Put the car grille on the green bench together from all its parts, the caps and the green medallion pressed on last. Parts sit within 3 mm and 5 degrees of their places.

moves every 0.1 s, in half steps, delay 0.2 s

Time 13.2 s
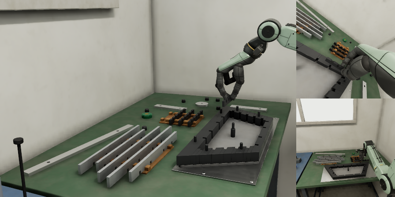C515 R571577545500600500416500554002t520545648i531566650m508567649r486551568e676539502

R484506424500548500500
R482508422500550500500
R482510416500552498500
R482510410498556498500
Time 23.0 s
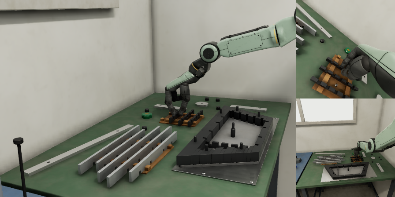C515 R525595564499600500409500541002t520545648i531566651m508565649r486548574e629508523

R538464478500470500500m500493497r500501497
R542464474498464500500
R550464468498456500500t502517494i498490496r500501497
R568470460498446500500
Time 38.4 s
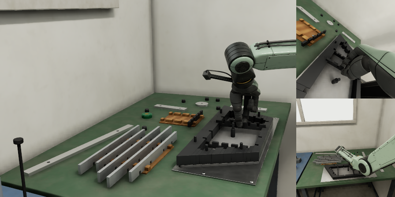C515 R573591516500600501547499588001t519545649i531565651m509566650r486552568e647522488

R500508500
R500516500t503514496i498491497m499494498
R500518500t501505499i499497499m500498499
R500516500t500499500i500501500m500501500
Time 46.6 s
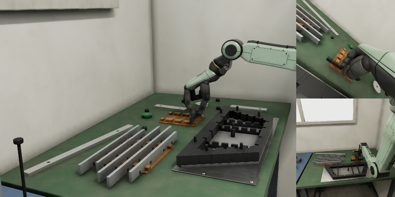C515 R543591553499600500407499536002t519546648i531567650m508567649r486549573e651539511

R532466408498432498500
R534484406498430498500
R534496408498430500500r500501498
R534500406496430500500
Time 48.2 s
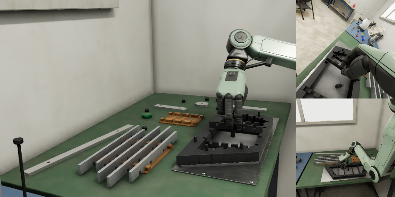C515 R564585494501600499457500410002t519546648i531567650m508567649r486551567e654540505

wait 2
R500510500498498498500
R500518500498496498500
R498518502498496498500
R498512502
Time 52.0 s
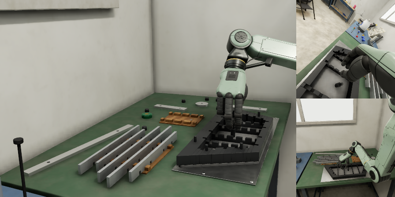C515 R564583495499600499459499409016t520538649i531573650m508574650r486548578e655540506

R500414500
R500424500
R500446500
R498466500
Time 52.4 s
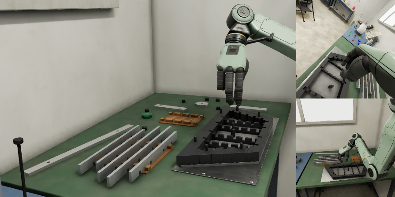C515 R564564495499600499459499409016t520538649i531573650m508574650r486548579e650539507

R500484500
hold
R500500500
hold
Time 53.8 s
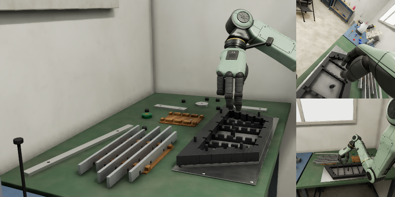C515 R564571495500600499459499409016t520538649i531573650m508574650r486548580e647550507

R500538500e500540500
R500530500e496538500
R500514500e494526502
hold
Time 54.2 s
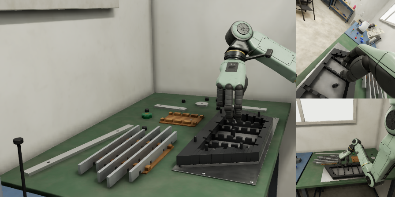C515 R564579495500600499459499409016t520538649i531573650m508574650r486548580e647559507

hold
hold
hold
R486502500500506500500
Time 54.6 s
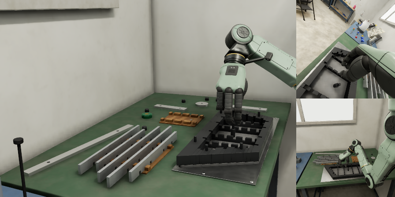C515 R564581495500600499459499409016t520538649i531573650m508574650r486548580e646562508

R468504500500516500500t500501500m500499500
R442506502500530500500
R420506502500542500500
R402508500500550502500
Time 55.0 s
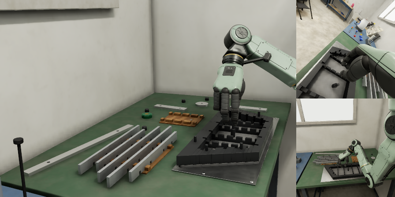C515 R560581495500600499454499411016t520538649i531573650m508574650r486548580e645562508

R390508501502556502500
R386508503502558502500
R384508503502558502500
R384510503500558504500
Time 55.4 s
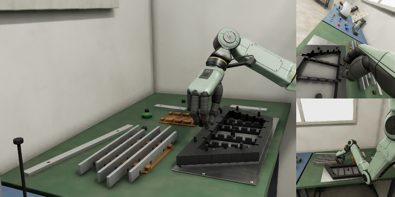C515 R540583496501600499425500434015t520539649i531573650m508573650r486548580e637559507

R386508501500558504500
R386508501502560504500
R388508503502558504500
R400508500502552504500
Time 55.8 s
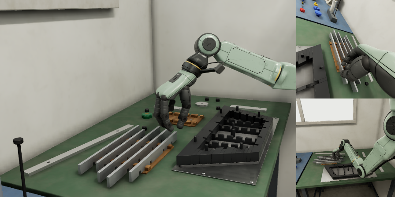C515 R514585496501600499404501472015t520539649i531573650m508573650r486548580e624553505

R412506500502546502500
R420504500502540502500
R432502500502534504500
R444504500502530504500
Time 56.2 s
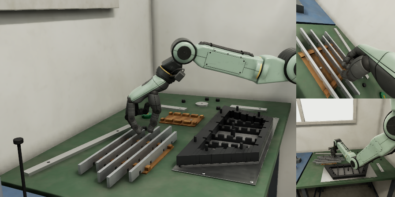C515 R492587497501600499401501511015t520539649i531573650m508573650r486548580e607542500

R448504500502526502500
R454502502500522502500
R462502502500520502500
R478502500
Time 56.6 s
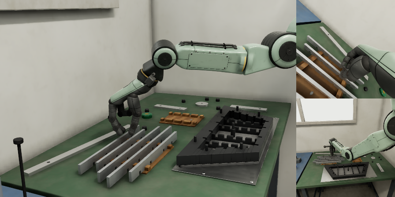C515 R479588497501600500406501534015t520539649i531573650m508573650r486548580e594529496

R492498498502504502500
hold
hold
hold
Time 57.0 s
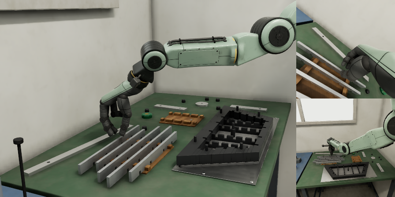C515 R473589497500600500410500543015t520539649i531573650m508573650r486548580e588520495

hold
R502510502
R502520502
R502526502
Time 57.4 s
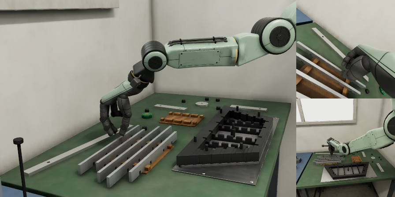C515 R473589497499600500410499543015t520539649i531573650m508573650r486548580e588520495

R500522500
R500518500
R500512500t500501500i500497500m500498500
R500508500t500505500i500494500m500495500
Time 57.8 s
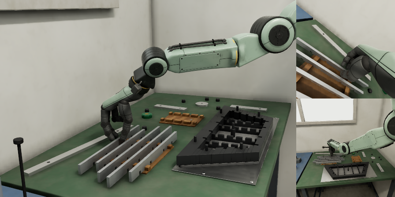C515 R474594498500600500410499543015t520539649i531573650m508573650r486548580e587519495

Rm500495500
Rt500505500i500494500m500495500
Rt500504500i500494500m500495500
Rt500501499i500498499m500499499
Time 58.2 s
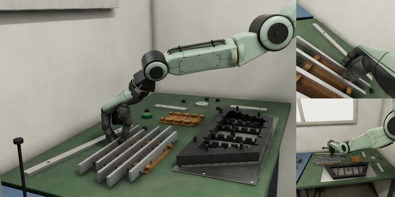C515 R473595498499600500410499543007t520542649i531569650m508569650r486548580e587518495

Rt500507498i499496498m500497498r500500499
R502502500t501514495i498494497m500494497r500500496
Rt502519493i498491496m499492496
Rr500500496
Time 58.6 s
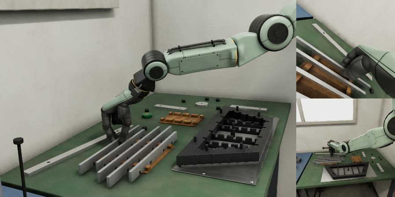C515 R473595498499600500410499543005t520543649i531567650m508567650r486548579e587518495

R500494500t502517494i498490496m499492496r500500497
R502486500r500500497
R510474502r500501497
R520466504r500501497
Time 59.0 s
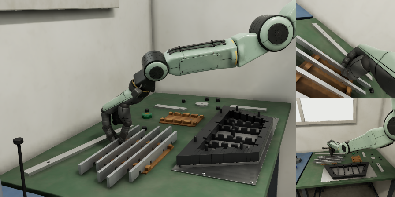C515 R474595498500600500410499543002t520545648i531567650m508567650r486548575e587519495

R532464506
R538464510500500498500r500501497
R542466510
R546466510
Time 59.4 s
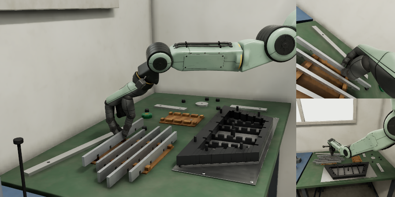C515 R478589498499600500410499543002t520545648i531567650m508567649r486549571e593528495

R558470512r500501498
R570474514
R578478516
R590486518
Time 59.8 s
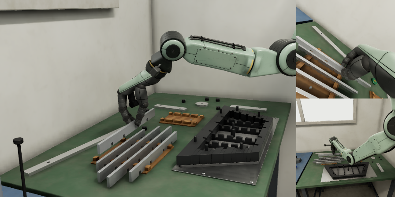C515 R487582500500600501410499543002t520545648i531567650m508567649r486550569e603538497

R600494522
R608498523502500496500
R616500525
R620502525
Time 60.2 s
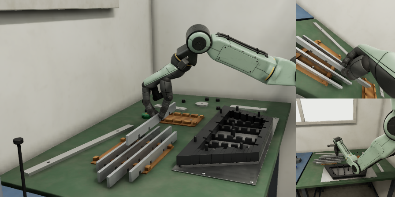C515 R508578504499600501410499543002t520545648i531567650m508567649r486551567e619550499

R620502525
R620500525502500496500
R620502525
R620502523
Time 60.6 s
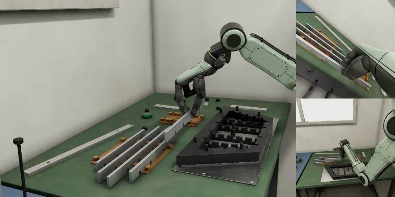C515 R531578509500600501410499543002t520545648i531567650m508567649r486551567e640560501

R618502523
R604504521502500498500
R582506518
R554508512
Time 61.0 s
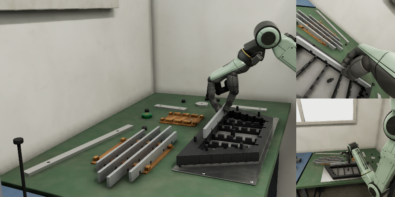C515 R561578514500600502409499543002t520545648i531567650m508567649r486551567e663565502

R528508506
R510506504
R502502502500500498500
R498500500500500498500
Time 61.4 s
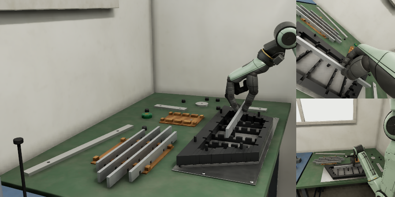C515 R574579517501600503409499542002t520545648i531567650m508567649r486551567e677566501

hold
R500500500
hold
hold
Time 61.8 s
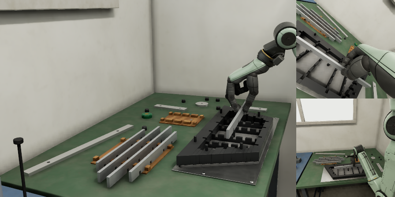C515 R574579517502600503409500542002t520545648i531567650m508567649r486551567e676566501

R500512500502500500500
R500524498
R500528498502498500500
R500524498504498500500
R500516496502498500500
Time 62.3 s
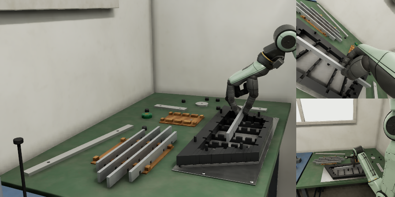C515 R574582517502600504409500542002t520545648i531567650m508567649r486551567e678566501

R498506496500496502500
R496500492500494502500
R494500488
R492500486
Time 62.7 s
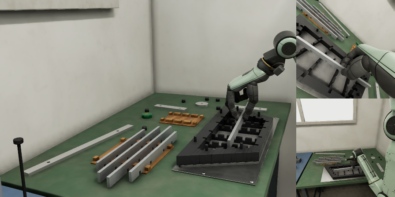C515 R574586517502600506409499540002t520545648i531567650m508567649r486551567e680566501

R494500486498502500500
R494500484
R494500486498502500500
R494502490496504498500
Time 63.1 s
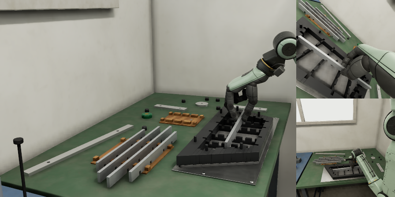C515 R572586514501600505408499540002t520545648i531567650m508566649r486551567e679566501

R496506494492504494500
R496508500490502494500
R496508504490502494500
R498506502
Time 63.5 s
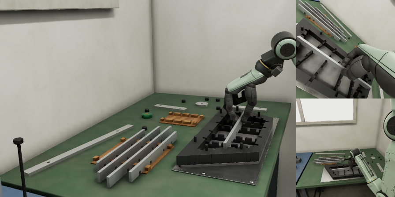C515 R571587511503600502409502542002t520545648i531567650m508566649r486551567e676566501

R498504502496500500500
R498504502
R498504502498500502500
R498506502500500504500
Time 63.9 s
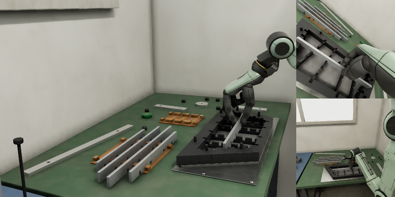C515 R571588512506600497410507542002t520545648i531567650m508566649r486551567e674566501

R498506502500500504500
R502502500504500508500
R506500498506500510500
R506500498504500508500
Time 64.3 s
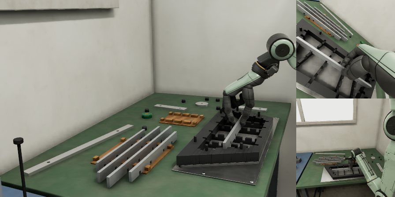C515 R571589512504600496409505542002t520545648i531566650m508566649r486551567e676566501

hold
hold
R500502500t501513496i498492498m500495498r500501500
Rt500504499i499497499m500498499r500501500
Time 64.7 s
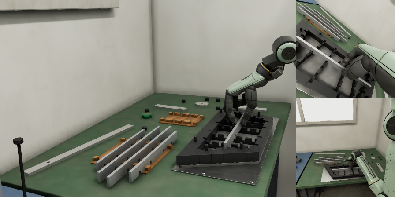C515 R571589512499600499409499542002t520545648i531566650m508566649r486551567e680565501

R500502500t500499500i500500499m500501500r500499500
Ri500501500r500499500
Ri500501500m500501500
Rt500500499i500501500m500501500
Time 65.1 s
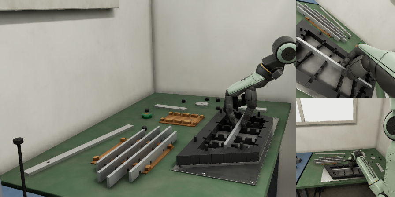C515 R571589512499600499409499542004t520543649i531567650m508567650r486551567e681565501

R502498502t500497500i500503500m500503500
R502494502t500496500i500504500m500504500
R500488500t500497500i500504500r500500502
R496484498t500499500r500499506
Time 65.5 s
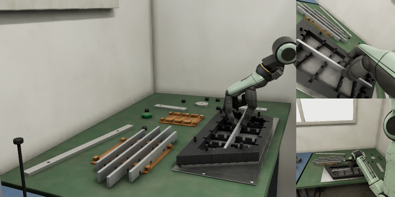C515 R571589512499600499409499542008t520542648i531569650m508569650r486551567e681565501

R486478496m500501500r500498509
R470474492m500501500r500498508
R444478484r500499506
R418484476
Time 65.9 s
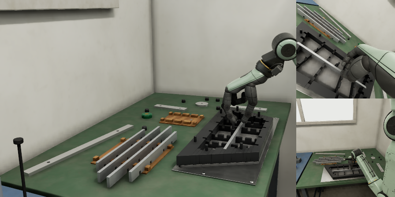C515 R570586512498600499409499542014t520539648i531573650m508572650r486549573e678566501

R396492473500502498500r500500502
R384498469
R382500467r500500501
R382498467
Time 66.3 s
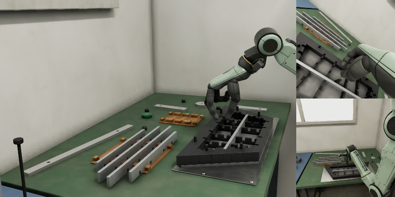C515 R553582507499600499410500543014t520539648i531573650m508573650r486548579e659565501

R382498467
R382498467
R384500469502500502500
R390502471
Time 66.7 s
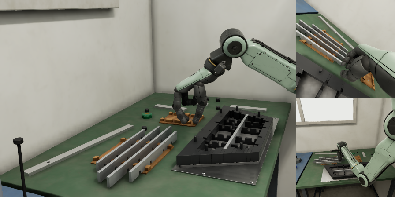C515 R527582500500600499410501543014t520539648i531573650m508573650r486548580e635558498

R400504472
R410508474i499500500
R418512476
R428516480
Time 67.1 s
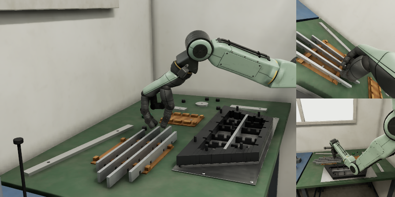C515 R503583494501600500410501543014t520539648i531573650m508573650r486548580e614547494

R438518484
R444520486
R454518488
R468514490
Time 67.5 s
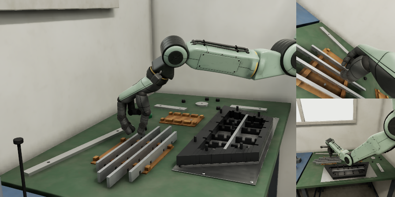C515 R486586489501600500410501543014t520539648i530573650m508573650r486548580e600535491

R484508496
hold
hold
hold
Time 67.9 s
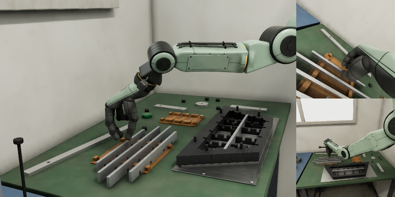C515 R478589487500600500410500543014t520539648i530573650m508573650r486548580e593526490

R500502500
hold
hold
hold
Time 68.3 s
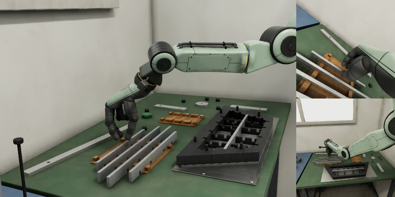C515 R479589487500600500410500543014t520539648i530573650m508573650r486548580e593527490

R500510500
R498522500500500498500
R498528500
R498524500
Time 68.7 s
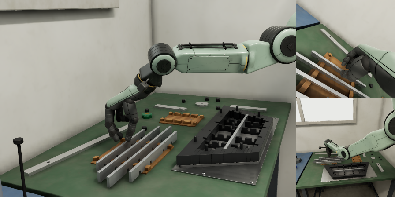C515 R479590487500600500410500543014t520539648i530573650m508573650r486548580e593526490

R500518500
R500510500i500498500m500498500
R500506500t500504500i500495500m500495500
R500504500
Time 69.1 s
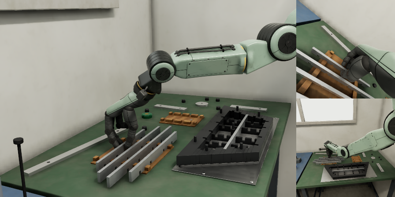C515 R478595487501600500410501543014t520539648i530573650m508573650r486548580e591524490

Ri500494500m500495500
Rt500503500i500494500m500495500
Rt500499500i500494500m500495500
Rt500503499i500498499m500499499
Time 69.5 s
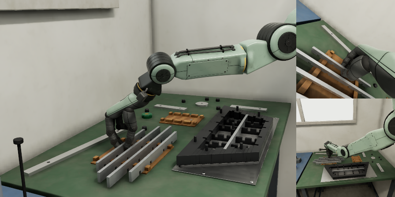C515 R478596487500600500410500543006t520542648i531568650m508568650r486548580e591524490

Rt501510497i499496497m500497497r500500498
Rt501517494i498494496m500495496r500500496
Rt502518494i498492497m499493497
R500494500m499493497r500500496
